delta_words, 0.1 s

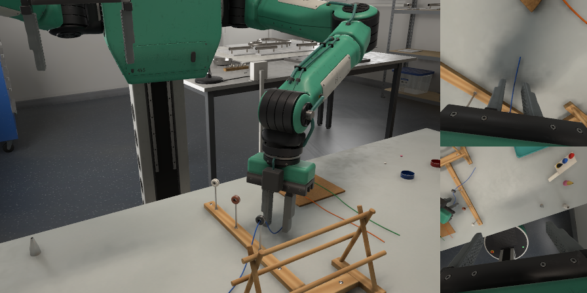R -193 75 558, 0 100 0, -95 0 -32, 110. L 94 389 611, -5 100 -8, 85 0 -52, 28. Camera 414, -1 36 93, 100 3 0

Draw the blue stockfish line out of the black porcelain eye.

R right 0 tipaway 0 L left 1 down 1 close 4
